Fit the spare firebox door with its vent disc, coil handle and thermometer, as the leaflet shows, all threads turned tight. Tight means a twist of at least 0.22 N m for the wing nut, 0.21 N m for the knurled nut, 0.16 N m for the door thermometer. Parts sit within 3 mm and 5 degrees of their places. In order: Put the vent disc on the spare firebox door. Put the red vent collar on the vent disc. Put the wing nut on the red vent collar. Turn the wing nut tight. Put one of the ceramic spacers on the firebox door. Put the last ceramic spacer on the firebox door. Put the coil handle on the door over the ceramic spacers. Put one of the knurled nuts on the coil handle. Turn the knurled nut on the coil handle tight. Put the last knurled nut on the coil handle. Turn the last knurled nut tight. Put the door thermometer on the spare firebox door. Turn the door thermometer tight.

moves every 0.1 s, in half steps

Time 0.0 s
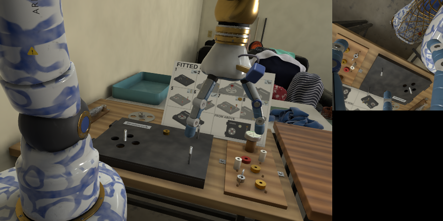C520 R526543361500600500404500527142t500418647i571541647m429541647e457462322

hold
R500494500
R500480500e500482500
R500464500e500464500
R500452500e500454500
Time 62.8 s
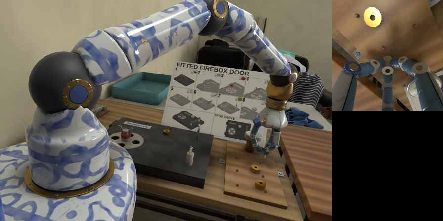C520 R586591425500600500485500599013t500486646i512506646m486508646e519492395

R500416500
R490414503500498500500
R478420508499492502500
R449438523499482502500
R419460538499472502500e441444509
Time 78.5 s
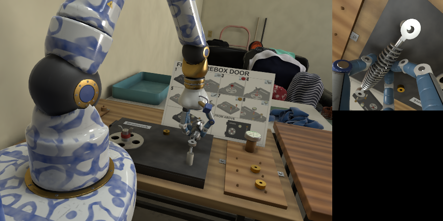C520 R525580421510599503403509521022t500470647i507509642m489510643e482454382

R498508499
R497508500
R500506500
R500506500
R500506500
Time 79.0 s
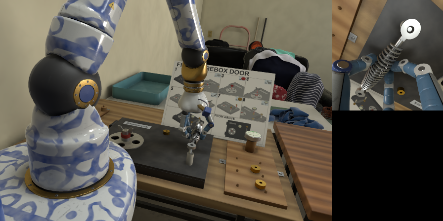C520 R524582421510599504403509521022t500470647i507509642m489510643e483455383

hold
hold
hold
R500506500
R500514500
R500516500
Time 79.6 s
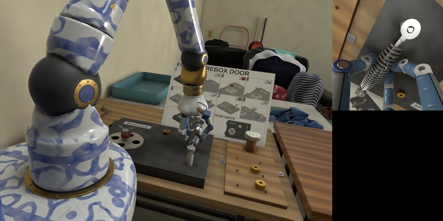C520 R524585421510599503403509522022t500470647i507509642m489510643e484456384

R500512500
R500508500
R500508500
hold
hold
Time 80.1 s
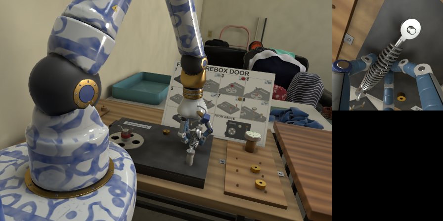C520 R524587421510599504403509522022t500470647i507510642m489510642e485457386

hold
Rt500525489i502487497m499489497
Rt500509497i500496499m500497499
R500496500t500499500i501500500m499500500
R500492500t500499500m498500500
R500472500t500499499i502500500m497500500e480486489
R504450495t500499499i503500500m497500500
R529446480498498503500t500497499i503501500m497501500
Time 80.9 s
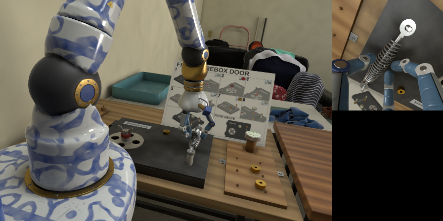C520 R525580420510599504403509521027t500467647i510511642m486511643e482455383

R560460461497498508500t500499500i511504502m492503502
R589480440495498509500t500502500i513504503m491503503
R606492428495496509500t500504500i512503503m492503503
R615498420495496509500i508502503m494502502
R614502422497496508500
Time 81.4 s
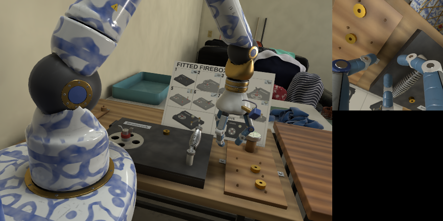C520 R550576403501600500402501518042t500469646i524515646m476515646e494457376

R604514427
R591530437500498500500
R569552452500498500500i501500500
R549566467
R531564481
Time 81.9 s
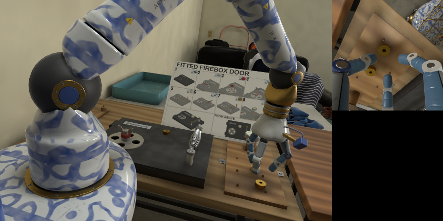C520 R570588390498600500401498516044t500470646i526515647m475515646e512468373

R517550488500500497500
R508528493
R504512498
hold
hold
hold
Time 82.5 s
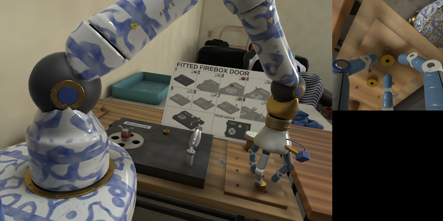C520 R572593389500600500401500516044t500470646i526515647m475515646e516472373

R498506499500498500500
R498514499500496500500
R500518500
R499518502
R499518502
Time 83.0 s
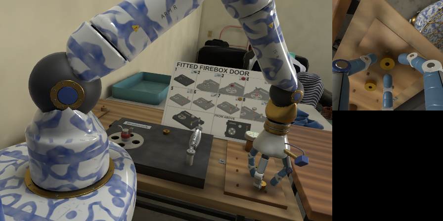C520 R571596389500600500401500514044t500470646i526515647m475515646e518474373

R500520500
hold
R500504500
hold
hold
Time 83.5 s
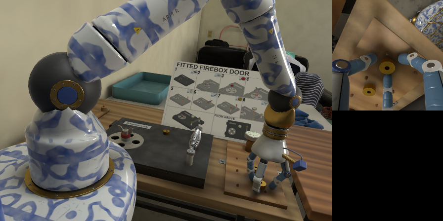C520 R571599389500600500401500514044t500470646i526515647m475515646e519476373

Rt500502500i498498500m501499500
Rt500505500i496497500m503498500
hold
Rt500505500i496498500m503498500
Rt500505500i496498500m503498500
Rt500505500i496498500m503498500
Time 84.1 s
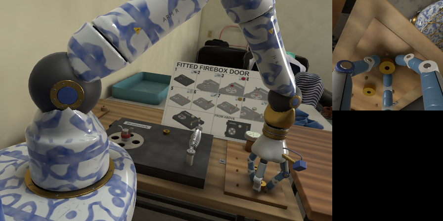C520 R571599389500600500401500514034t500476646i521512647m478513646e519476373

Rt500505500i496498500m503498500
Rt500505500i496497500m503498501
Rt500505500i496497500m503498501
Rt500501500i499499500m501500500
Rt500505497i493496496m507496496
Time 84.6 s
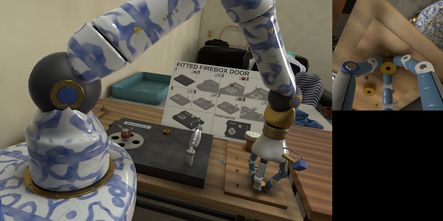C520 R571599389500600500401500514025t500481647i517510647m481511647e519476373

Rt500510495i487493493m513493493
R500496500t500513493i483491490m516491491
R500476500i484491491
R500452500m515491492
R498432499t500511495m515490492
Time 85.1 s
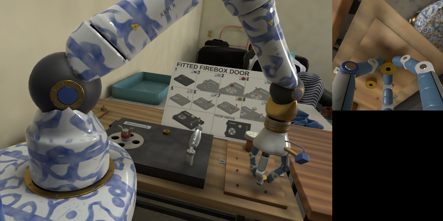C520 R571593389500600500401500514022t500483646i516509646m482511646e517473373

R497420500i484492492
R486420504500494500500
R470424509500488500500
R445440518500478500500
R422456525499470502500
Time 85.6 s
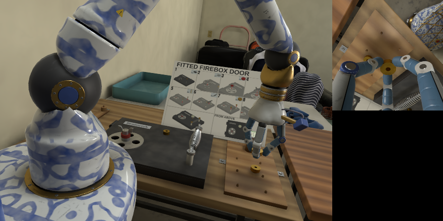C520 R565575391501600501400501506022t500483646i516509646m482511646e504461369

R400474533499460502500
R385486539499454502500
R380494538499452502500
R382500536499454502500
R390506535500460503500
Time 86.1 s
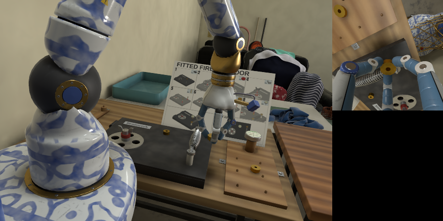C520 R533571401501600500407501463022t500483646i516509646m482511646e487451367

R405508529500470503500i484493492
R431512522500484503500
R452514515
R475510508
R491504505
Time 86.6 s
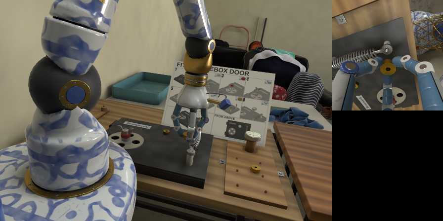C520 R519574405500600500411500454022t500483646i516509646m482511646e481449367

hold
hold
hold
R515510491
R527518486
R523520487
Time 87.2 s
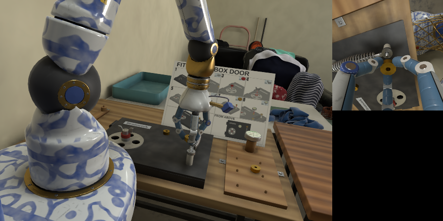C520 R522576404500600500411500454022t500483646i516509646m482511646e484450368

R509514495
R500510500
R500508500
R500508500
R500508500
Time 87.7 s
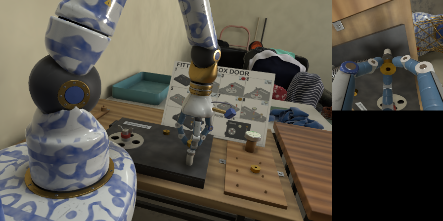C520 R523579403500600500411500454022t500483646i516509646m482511646e487452369

R500506500
R500506500e511502496
R500508500
R500508500i484494492m516490491
hold
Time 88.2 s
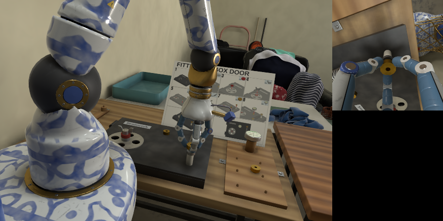C520 R523582403500600500411500454022t500483646i516509646m482510646e489452369

hold
R500500500500524500500
R500500497500552500500
R500500497500584500500
R500500497500606500500
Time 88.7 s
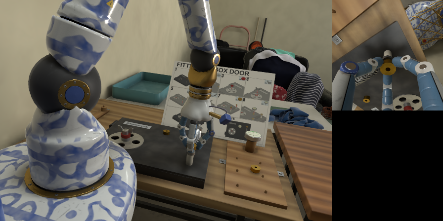C520 R523582403500600500401500487022t500483646i515509646m482510646e488452371

R500500497500616500500
R498500499500620500500
R497500498500622500500
R497500498500620500500
R498500499500620500500
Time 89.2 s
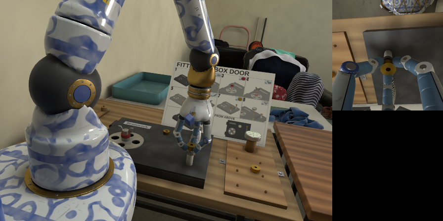C520 R522582402500600500442500582022t500483646i515509646m482511646e484452375

R498500499500620500500
R498500499500620500500
R497500500500618500500e480504525
R497500500502620501500
R497502500502618501500
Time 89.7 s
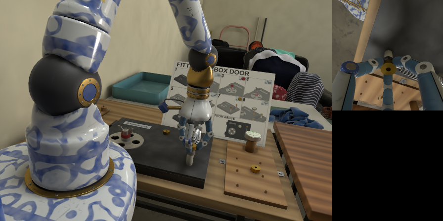C520 R522582403500600500547500589022t500483646i516510646m482511646e479453381

R497502500500620500500
R499500502500620500500t500509496m515488491
R499500502500620500500
R500502500500620500500e475512534
R500502500500620500500
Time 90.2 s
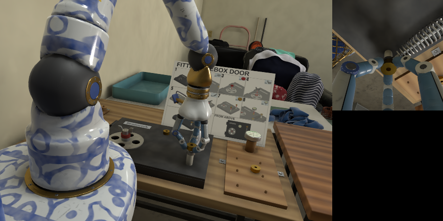C520 R522582403500600500600500499022t500483646i516509646m482511646e474455388

R500500500502620501500
R500502500502620501500
R500502500499620502500
R498502499499620502500
R498502499500618500500
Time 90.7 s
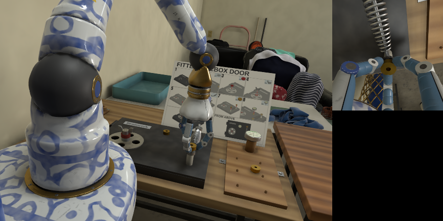C520 R522582404500600500545500410022t500483646i516509646m482511646e468459396

R500502497500620500500e471528543
R500502497499620502500i483495492
R498502499499618502500
R498502499500616500500
R498502499500594500500
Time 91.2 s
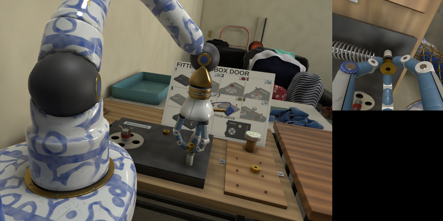C520 R523582403500600500442500419022t500482646i516509646m482510645e460467407

R498500499500570500500
R498500499499538502500
hold
hold
hold
Rt500506498i491498497m508495496
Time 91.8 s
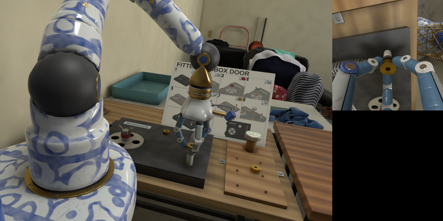C520 R523582403500600500419500442022t500482646i516509646m482510645e459470410

R497500500500496500500t500501500i499500500m501500500
Rt500499500i501500500m499500500
R497500500502492501500t500499500i501501500m499501500
R498500499500476500500t500498499i501501499m498501499
R498500499500454500500t500498499i502502499
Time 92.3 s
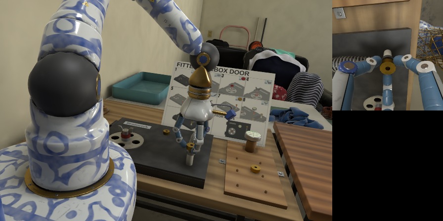C520 R523582403500600500427500432027t500479646i518510646m480511645e459468409

R498498499500424500500t500497499i503502499m497502500e515480478
R500496497500400500500i502502500m499501500
R498496499500388500500t500497501i502502501m500500501
R500498500500384500500i502501501m500500501
R500500500500384500500m499500501
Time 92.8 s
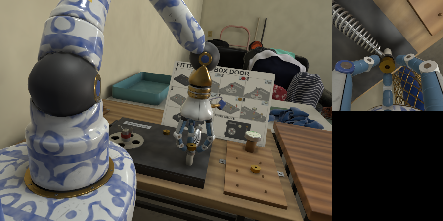C520 R522581403500600500512500401034t500475647i522512646m479512646e464461401

R500500500500384500500t500499500
R500498500500386500500i501501500
R501498498500386500500
R500500500500384500500
R500500500500384500500m500501500
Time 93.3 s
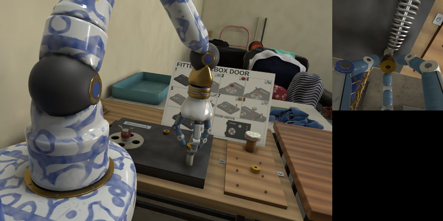C520 R522581403500600500592500462036t500474647i523513646m478512646e471456391

R500498500501386498500
R500498500500384500500
R500500500500386500500
R500500500500386500500
R500498500500384500500
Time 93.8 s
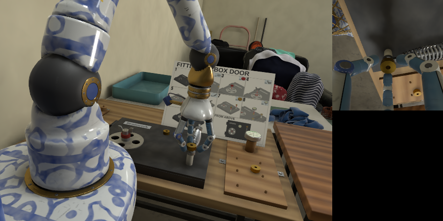C520 R522581403500600500579500562036t500474647i523513646m478513646e477453383

R500498500498386499500
R500500500498386499500e511498486
R500500500500386500500
R500500500500384500500
R501500498500386500500
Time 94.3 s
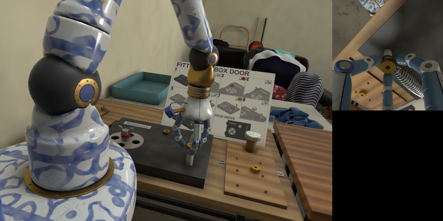C520 R522581403500600500485500599036t500474647i523513646m478513646e481452378

R500500500498386499500
R500500500498384499500
R500500500499386502500
R500498500499386502500
R500498500500386500500
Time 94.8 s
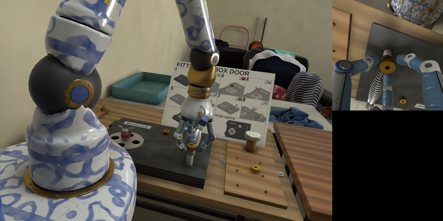C520 R522581403500600500406500535036t500474647i523513646m478513646e485452373

R500500500500386500500
R500500500500386500500
R500500500500390500500
R498500499500408500500
R500500500500434500500e517502478
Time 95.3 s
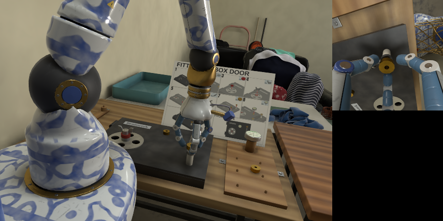C520 R522581403500600500416500445036t500474647i523513646m478513646e489452369

R500500500500464500500
hold
hold
hold
Rt500503500i498499500m502498500
R500498500t500505500i496498500m504497500e503500492
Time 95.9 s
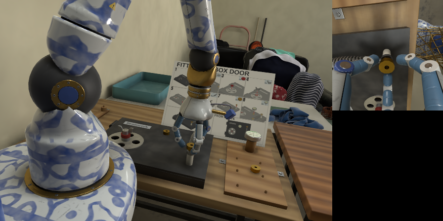C520 R522581403500600500422500437035t500475647i522513646m478513646e491453366

Rt500505500e506500489
R503500500t500505500i496498500m504498500
R500502500500502500500t500500499i496498500m504498500
R500502500500506500500i496497500m501500500
R500500500500524500500t500499500i496497500m499500500
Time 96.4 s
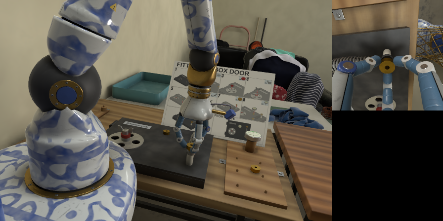C520 R522581403500600500421500439026t500478646i517510647m482510647e492453365

R500500500501548498500t500506498i495497497m507496497
R500500500501578498500t500516493i483490489m520488489
R500500500500602500500t500524488i472485480m530482480
R500498500500614500500t500524486i469485477m532481476
R500498500500614500500t500523487i469486478
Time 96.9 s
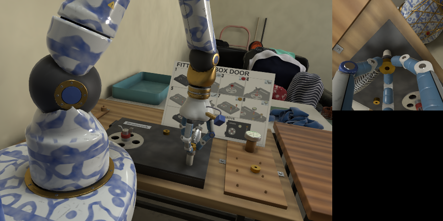C520 R522582403500600500400500508021t500482645i516506645m484511646e489452369

R500498500500614500500m530479476
R502498501500614500500i469487478
R502498501500614500500
R502498501501616498500
R503498500501616498500
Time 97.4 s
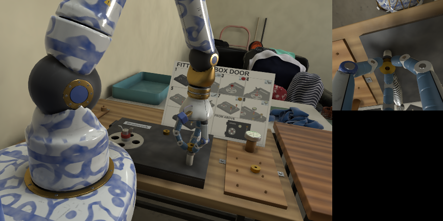C520 R522582403500600500448500586020t500482645i516506645m485512646e485452373

R503498500502616501500i468488479
R503498500502616501500
R503498500500614500500
R501498498500614500500i467489478m529478477
R502498497500616500500
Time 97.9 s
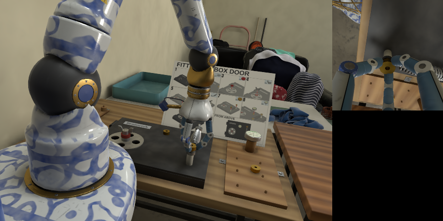C520 R522582403500600500549500587021t500482645i516506645m485512646e481453378

R502498497500616500500
R502498497500614500500
R502498497500614500500
R501498496500616500500
R501498496500616500500
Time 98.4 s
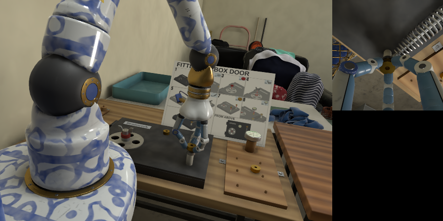C520 R522582403500600500599500490021t500482645i516507645m484511646e477454384

R501498496500616500500i467490478m529478476
R501498496500614500500
R499498494500614500500
R498498496500616500500e474512533
R498498496500616500500
